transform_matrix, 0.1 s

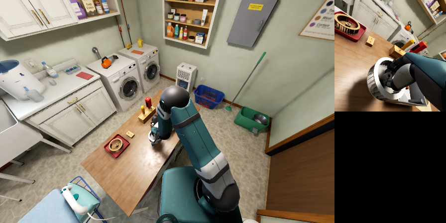R 420 295 134, 0 0 -100, 80 60 0, 14, tips 16 34 123, 25 63 125, 5 62 125. Base. Camera 16 178 955, 63 4 -78, 6 -100 0
matrix: -0.604 0.797 -0.002 0.420 0.797 0.604 0.002 0.295 0.003 0.000 -1.000 0.134; gripper: 0.014; thumb: 0.016 0.034 0.123; index: 0.025 0.063 0.125; middle: 0.005 0.062 0.125
base: 0.000 0.000 0.000

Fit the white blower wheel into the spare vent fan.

matrix: -0.540 0.842 -0.002 0.470 0.842 0.540 0.002 0.278 0.003 -0.001 -1.000 0.135; gripper: 0.001; thumb: 0.017 0.054 0.116; index: 0.022 0.052 0.122; middle: 0.005 0.051 0.120
